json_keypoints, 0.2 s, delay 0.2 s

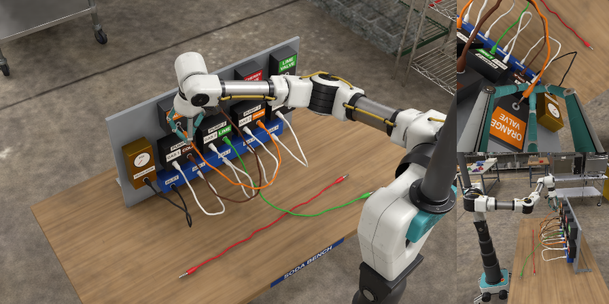R 689 76 316, 18 0 -98, 0 100 0, 7, tips 0 -17 199, 4 4 196, -7 3 197. Base. Camera -272 755 1492, 51 -45 -73, -67 -74 -1
{"arm": {"points": [667.3, 75.8, 434.1, 689.5, 62.0, 316.2, 689.4, 89.4, 316.2], "thumb": [0.0, -17.2, 199.1], "index": [4.3, 3.6, 196.4], "middle": [-6.8, 3.2, 196.9]}, "base": [0.0, 0.0, 0.000]}

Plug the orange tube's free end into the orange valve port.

{"arm": {"points": [676.3, 75.0, 436.6, 698.9, 56.1, 318.8, 698.7, 93.5, 318.6], "thumb": [1.0, 13.7, 186.2], "index": [-4.7, -16.6, 188.5], "middle": [0.4, -14.6, 190.7]}, "base": [0.1, 0.1, 0.000]}
